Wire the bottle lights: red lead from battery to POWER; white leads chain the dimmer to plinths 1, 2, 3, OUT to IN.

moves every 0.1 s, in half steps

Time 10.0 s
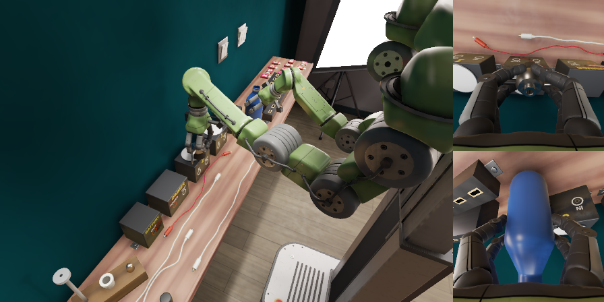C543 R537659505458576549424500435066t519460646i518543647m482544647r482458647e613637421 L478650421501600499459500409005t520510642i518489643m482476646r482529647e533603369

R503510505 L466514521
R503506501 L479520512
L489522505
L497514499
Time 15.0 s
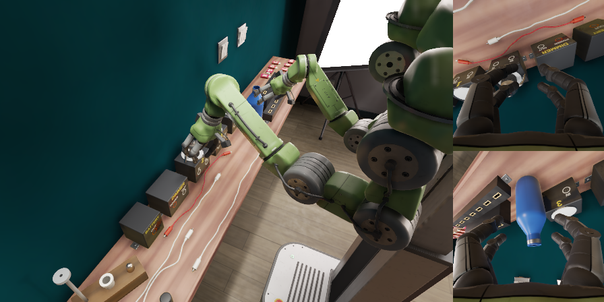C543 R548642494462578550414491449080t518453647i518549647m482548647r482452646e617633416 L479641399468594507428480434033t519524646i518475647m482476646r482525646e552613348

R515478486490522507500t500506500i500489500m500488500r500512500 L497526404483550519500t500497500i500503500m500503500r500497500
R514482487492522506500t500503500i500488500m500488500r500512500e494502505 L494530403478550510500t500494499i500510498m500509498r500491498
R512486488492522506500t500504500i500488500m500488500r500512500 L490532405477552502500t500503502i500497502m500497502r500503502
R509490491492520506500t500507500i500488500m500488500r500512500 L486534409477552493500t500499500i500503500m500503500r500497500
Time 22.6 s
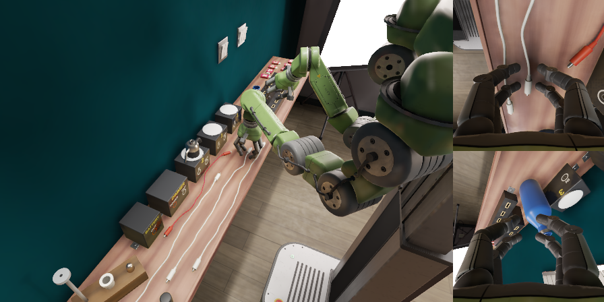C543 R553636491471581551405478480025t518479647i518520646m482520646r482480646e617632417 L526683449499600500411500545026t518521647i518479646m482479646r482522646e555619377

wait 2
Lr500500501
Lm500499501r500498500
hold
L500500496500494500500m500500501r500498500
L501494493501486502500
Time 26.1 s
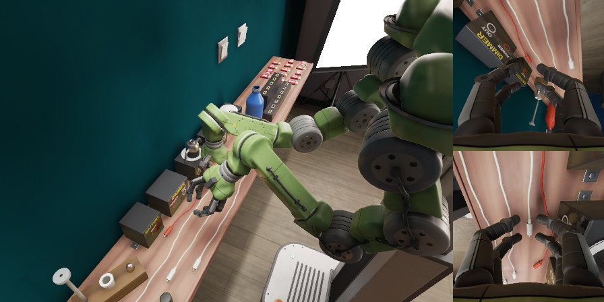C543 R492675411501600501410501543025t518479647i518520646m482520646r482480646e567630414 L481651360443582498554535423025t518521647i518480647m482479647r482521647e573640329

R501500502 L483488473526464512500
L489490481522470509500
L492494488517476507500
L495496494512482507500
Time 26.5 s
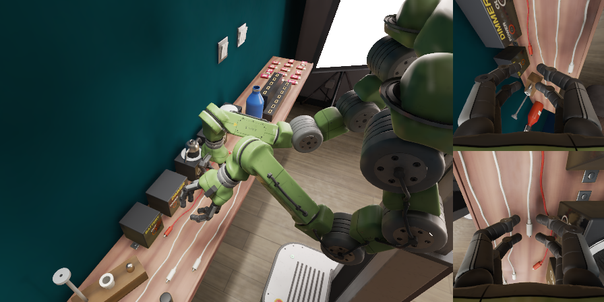C543 R492675411500600500410500543025t518479647i518520646m482520646r482480646e567630415 L478649356438579498565550443025t518521647i518480647m482479647r482521647e574642328

L498498496509488505500
L500498500
hold
L503498501
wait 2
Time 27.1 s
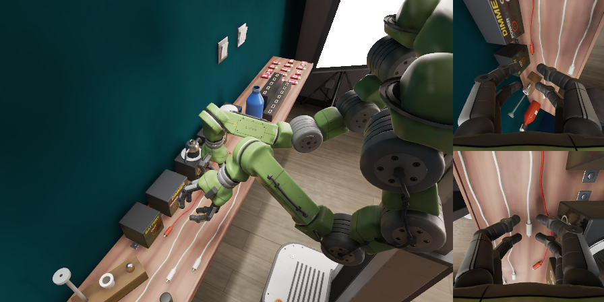C543 R492675411500600500410500543025t518479647i518520646m482520646r482480646e567630415 L477649356438578498566552446025t518521647i518480647m482479647r482521647e574643328

hold
L504498503
hold
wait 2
R503508501500502500500
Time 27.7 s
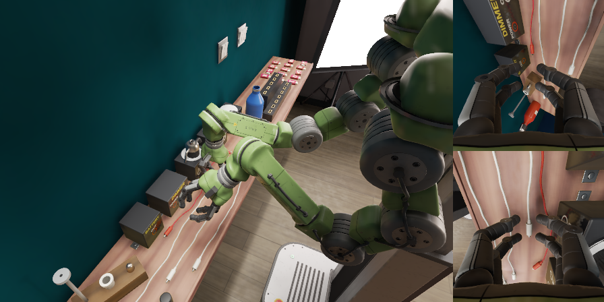C543 R492675411500600500410500543025t518479647i518520646m482520646r482480646e567630415 L477649356438578498566552446025t518521647i518480647m482479647r482521647e574643328

R501518502
R501526502500502500500
R503528501500502500500t500502500i500498500m500498500r500502500
R504528498t500504499i500494499m500494499r500505499
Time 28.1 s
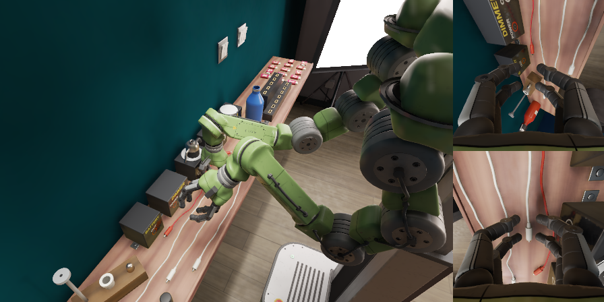C543 R492680411501600500410500544025t518480647i518520646m482520646r482480646e568632415 L477649356438578498566552446025t518521647i518480647m482479647r482521647e574643328

R502524499t500502500i500498500m500499500r500501500
R503518501t500504500i500496500m500497500r500504500
R503514501t500508497i500489496m500489496r500511496
Rt500518493i500476489m500475489r500525489
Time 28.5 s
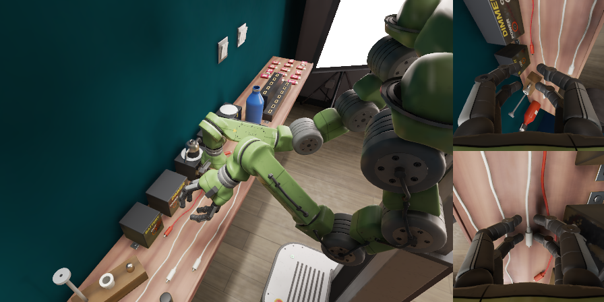C543 R492683411500600500410500544015t518483646i518514646m482515645r482485645e568633415 L478649356437578498566552446025t518521647i518480647m482479647r482521647e574642328

Rt500527486i500465479m500464479r500535479
Rt500520489i500473483m500467481r500532481
Rt500519490i500474484m500467481r500533481
hold
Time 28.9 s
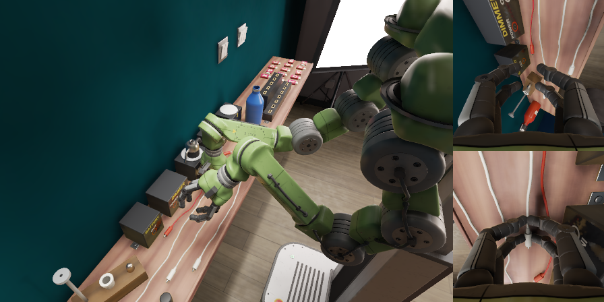C543 R492684411500600500410500544000t518492643i518505642m482511644r482488644e568633415 L477649356438578498566552446025t518521647i518480647m482479647r482521647e574643328

hold
R508492503498492501500
R511476504500482500500t500519489r500534481
R515456508500470500500i500473483m500466480
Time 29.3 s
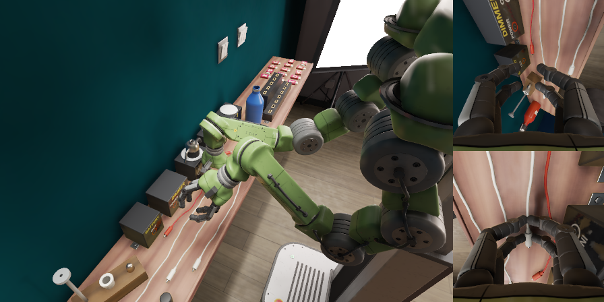C543 R492682412500600500408500538000t518492643i518505642m482511644r482488644e569633415 L477649356438578498567552446025t518521647i518480647m482479647r482521647e574643328

R522448514500462500500t500520489r500534480
R530448521500454500500m500466479
R536454529499450498500i500473482 L504498500
R540464537499448498500m500465478r500535479
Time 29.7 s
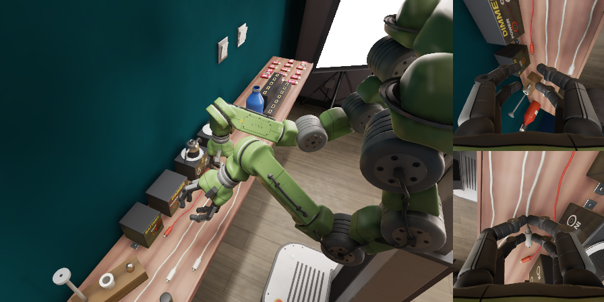C543 R498671416500600500400500507000t518492644i518505643m482511645r482488645e573630417 L478649356438578498566552446025t518521647i518480647m482479647r482521647e574643328

R539472539499446498500t500521488i500472482
R536480543502446499500
R533484546502448499500e531476514 Le498502501
R532488549501448497500i500472481
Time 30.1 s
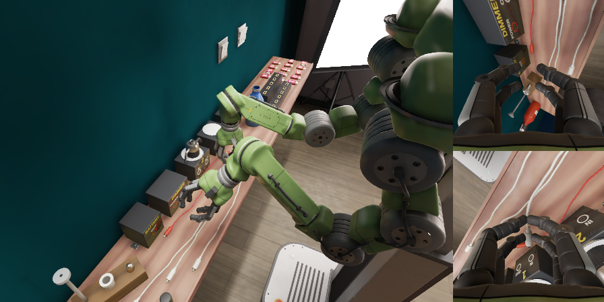C543 R506666425500600500406500467000t518492644i518505643m482511645r482488645e580627420 L477649356438578498566552446025t518521647i518480647m482479647r482521647e574643328

R530492550499446498500
R526500550500446500500
R521504550500448500500
R518514542502452499500
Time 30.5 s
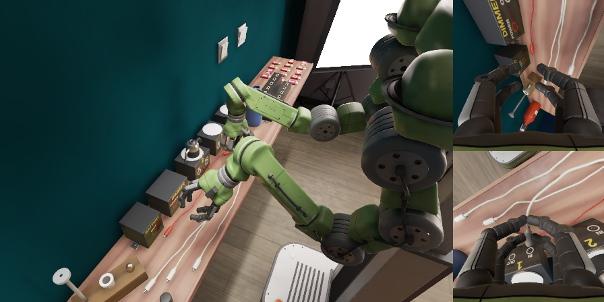C543 R511666436500600499426500433000t518492644i518505643m482511645r482488645e584624423 L478649356438578498566552446025t518521647i518480647m482479647r482521647e574643328

R515522537502454499500
R513528527500460500500
R509530520500468500500
R506530513500476500500
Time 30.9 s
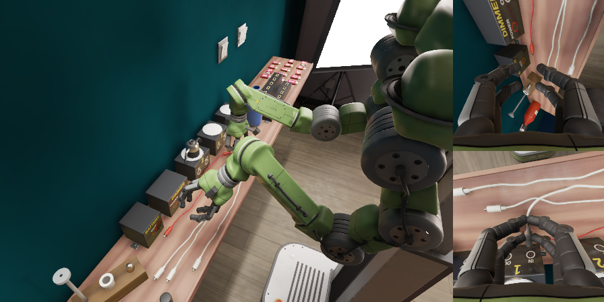C543 R514672442500600500449500414000t518492644i518505643m482511645r482488645e587626424 L478649356438578498566552446025t518521647i518480647m482479647r482521647e574643328

R503526507501482502500
R504514503501490502500
hold
R502500499
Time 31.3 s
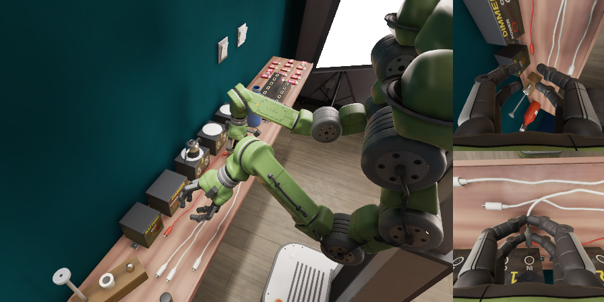C543 R514676443500600500457500410000t518492644i518505643m482511645r482488645e587628425 L478649356438578498566552446025t518521647i518480647m482479647r482521647e574643328

hold
hold
R502498499
R500498500
R495496503
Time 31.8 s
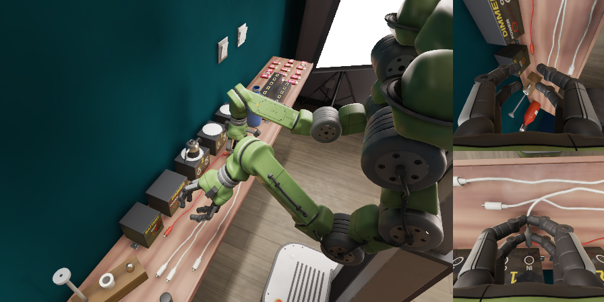C543 R513676443500600500457500410000t518492644i518505643m482511645r482488645e587628425 L478649356438578498566552446025t518521647i518480647m482479647r482521647e574643328

R489496505
R482498509500502500500
R478498510
R481498511
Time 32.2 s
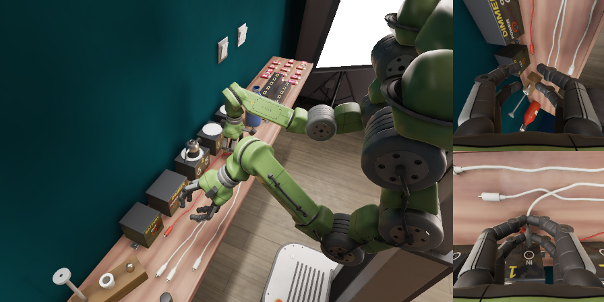C543 R509676445500600500456500410000t518493644i518505643m482511645r482488645e583627426 L477649356438578498566552446025t518521647i518480647m482479647r482521647e574643328

R483496510
R486498507
R484498508
R482498509
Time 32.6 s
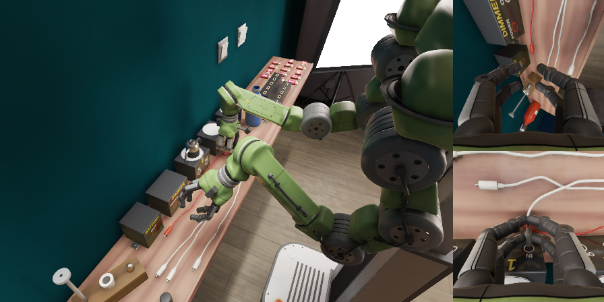C543 R505675447500600500456500410000t518493644i518505643m482511645r482488645e579625427 L478649356438578498566552446025t518521647i518480647m482479647r482521647e574643328

R486498507
hold
R494498505i500472481m500465478r500536478
hold
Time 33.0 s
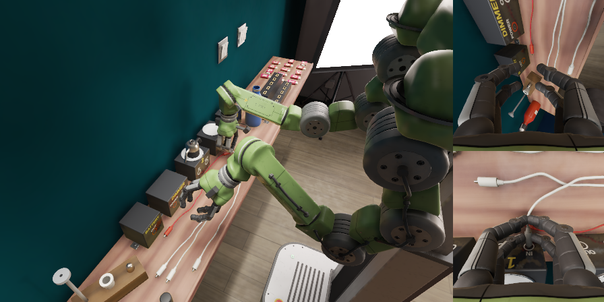C543 R505675448500600500456500410000t518495643i518504643m482511645r482488645e577625428 L478649356437578498566552446025t518521647i518480647m482479647r482521647e574643328

R495498503
hold
hold
R491496504
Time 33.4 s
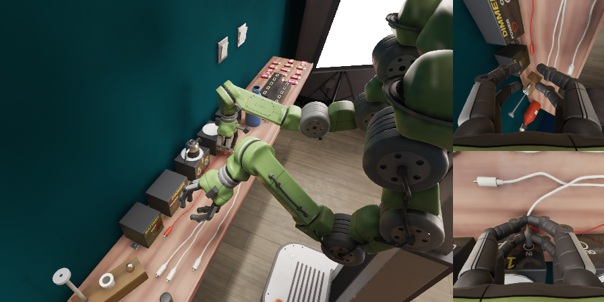C543 R504675448500600500456500410000t518495643i518504643m482511645r482488645e577625428 L478649356437578498566552446025t518521647i518480647m482479647r482521647e574643328

R487496506
R485496510
R485496510
R486496507
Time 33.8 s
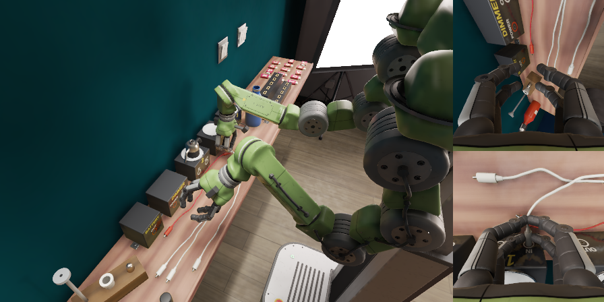C543 R503675448501600499455500410000t518494643i518504643m482511645r482488645e576624428 L478649356437578498566552446025t518521647i518480647m482479647r482521647e574643328

hold
hold
R496498502
R504500498
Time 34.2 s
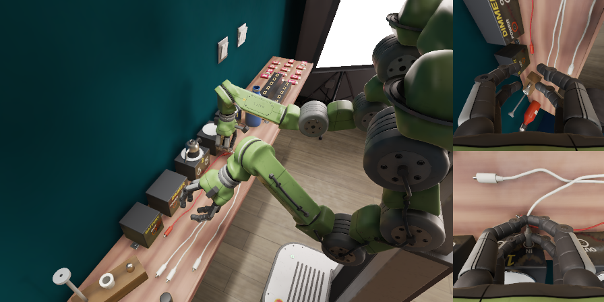C543 R503675448500600500456500410000t518495643i518504643m482511645r482488645e576624428 L478649356437578498566552446025t518521647i518480647m482479647r482521647e574643328

R505500497
R509500496
hold
hold
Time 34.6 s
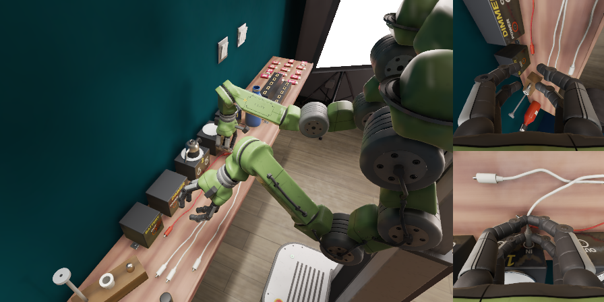C543 R503675448500600500456500410000t518495643i518504643m482511645r482488645e578625428 L477649356438578498567552446025t518521647i518480647m482479647r482521647e574643328

R505500497i500472482r500535479 L504498498494508496500t500497500i500504500m500503500r500497500
R502500499t500511494i500481489m500474486r500526486 L504500498489516492500t500495500i500505500m500505500r500495500
Rt500497500i500500499m500493497r500507497 L501506497483524488500t500495500m500505500r500495500
Rt500486503i500514503m500508501r500493501 L498512496479530483500t500496499i500506498m500506498r500494498
